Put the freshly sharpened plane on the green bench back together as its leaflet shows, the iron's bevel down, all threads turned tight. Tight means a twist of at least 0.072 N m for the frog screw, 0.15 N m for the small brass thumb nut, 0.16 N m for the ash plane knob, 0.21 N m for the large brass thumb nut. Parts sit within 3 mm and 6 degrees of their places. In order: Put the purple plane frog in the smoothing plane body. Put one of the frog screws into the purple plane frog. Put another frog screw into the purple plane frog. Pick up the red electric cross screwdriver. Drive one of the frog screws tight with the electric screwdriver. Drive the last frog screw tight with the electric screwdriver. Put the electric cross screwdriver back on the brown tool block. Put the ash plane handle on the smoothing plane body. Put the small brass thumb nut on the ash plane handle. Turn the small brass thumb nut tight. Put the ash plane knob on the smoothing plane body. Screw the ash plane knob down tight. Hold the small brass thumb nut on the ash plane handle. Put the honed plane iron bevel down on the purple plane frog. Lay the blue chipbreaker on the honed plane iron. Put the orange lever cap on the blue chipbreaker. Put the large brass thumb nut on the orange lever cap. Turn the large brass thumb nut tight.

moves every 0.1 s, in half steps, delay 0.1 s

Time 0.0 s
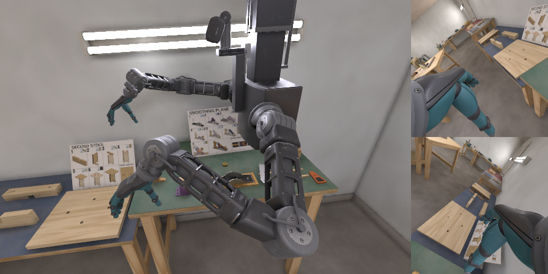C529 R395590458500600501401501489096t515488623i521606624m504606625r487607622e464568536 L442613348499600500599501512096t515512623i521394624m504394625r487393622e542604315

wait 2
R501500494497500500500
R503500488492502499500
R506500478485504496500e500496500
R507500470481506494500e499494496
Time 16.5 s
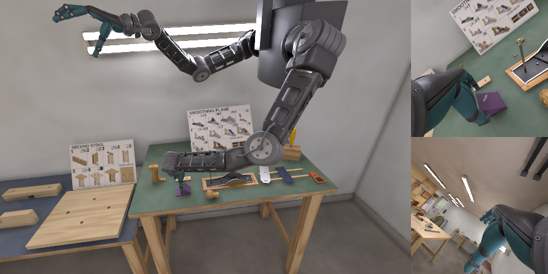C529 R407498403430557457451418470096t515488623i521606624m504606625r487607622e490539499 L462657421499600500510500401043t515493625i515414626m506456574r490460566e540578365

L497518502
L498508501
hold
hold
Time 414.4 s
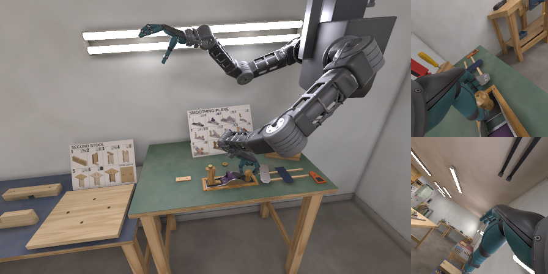C529 R450510446422557473446418481096t515488623i521606624m504606625r487607622e551551522 L546660439500600499401499485045t515483625i524424625m506423625r490460566e557571368

L499500498500404500500e549494428
L500498500500446500500
L498498501
hold
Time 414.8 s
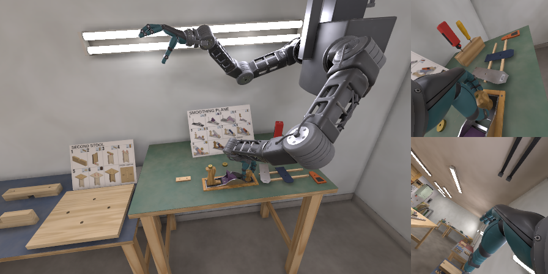C529 R450510446422557473446418481096t515488623i521606624m504606625r487607622e551551522 L546660438500600499429499429045t515483625i524424625m506423625r490460566e566571355

hold
Lt500495500i500505500m500505500
Lt500488500i500512500m500512500
Lt500488500i500512500m500512500
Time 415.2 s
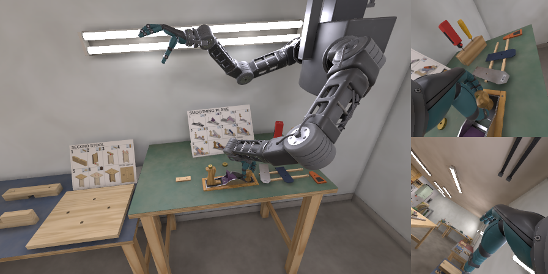C529 R450510446422557473446418481096t515488623i521606624m504606625r487607622e551551522 L546660438500600499430500429043t515482625i524425625m506424625r490460566e566571354

Lt500494500i500502500m500506500
Lt501485496i499506498m499505497r500500499
Lt503470489i498514495m499511494r500500497
Lt503467488i498517495m499515494
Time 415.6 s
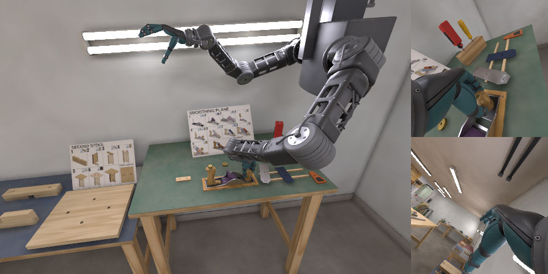C529 R450510446422557473446418481096t515488623i521606624m504606625r487607622e551551522 L546660438500600499430500429033t515478625i524429626m506430626r490459566e566571354

Lt503473491i498516496m500513495r500500497
Lr500500497
hold
L500498500500502500500r500499497
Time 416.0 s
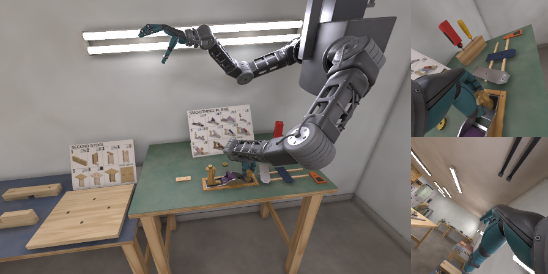C529 R450510446422557473446418481096t515488623i521606624m504606625r487607622e551551522 L546660438500600500430500429031t515476624i524430625m506430625r490459562e566571355

L502498499501522502500
L502500499501544502500r500499497
L500500500500558500500
L500500500500562500500
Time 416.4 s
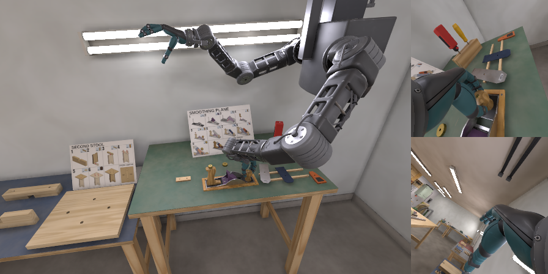C529 R450510446422557473446418481096t515488623i521606624m504606625r487607622e551551522 L546660438500600500421500439031t515476624i524430625m506430625r490458558e564571357

L502500499500564500500t503473491r500499498
L502500499500562500500e468496547
L502500499500562500500t503471490i497516495m500513495r500499499
L502500499500562500500t503467487i497518494m500515494
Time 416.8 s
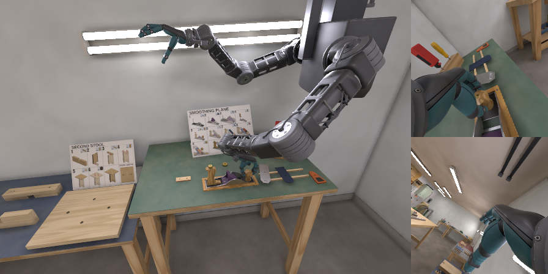C529 R450510446422557473446418481096t515488623i521606624m504606625r487607622e551551522 L546660439500600500402500479031t516476624i524429626m506431625r490457556e558572366

L503500498500562500500t502464485i498521493m500516493
L502500496500560500500t501462484i498522493m500517493
L502500496500540500500t499463484
L501498494498518501500
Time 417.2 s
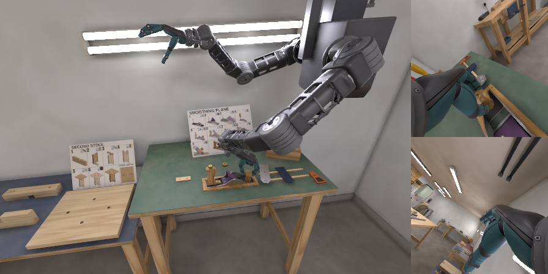C529 R450510446422557473446418481096t515488623i521606624m504606625r487607622e551551522 L546660439500600500402500521030t520475624i523429625m506432625r490457556e554571375

hold
hold
L501498494500516500500t497463484m500515493
L501500494500528500500
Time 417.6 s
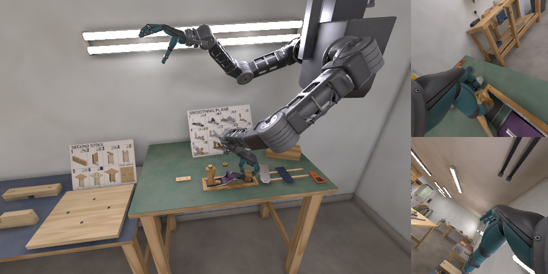C529 R450510446422557473446418481096t515488623i521606624m504606625r487607622e551551522 L546660439500600500404500528030t520475624i523429625m506432625r490457556e553571377

L501500494500524500500t495463484
hold
hold
Lt493463484m500514494
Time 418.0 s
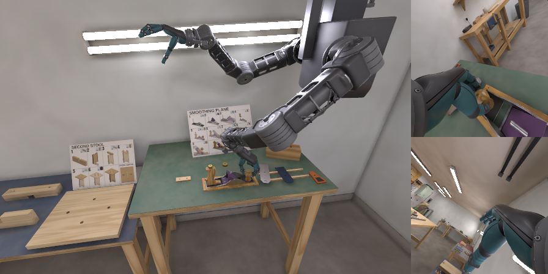C529 R450510446422557473446418481096t515488623i521606624m504606625r487607622e551551522 L546660439501600500408501540029t521475624i522429625m506433624r490457556e552571379

hold
Lt495481495i500511498m500507498
Lt501500500i500501500m501500500
Lt500502500i500498500m500498500
Lt500503500i500496500m500496500
L499498498t499507500i500492500m500493500r500501502
Lt496506500i501495500m500492500r500502506
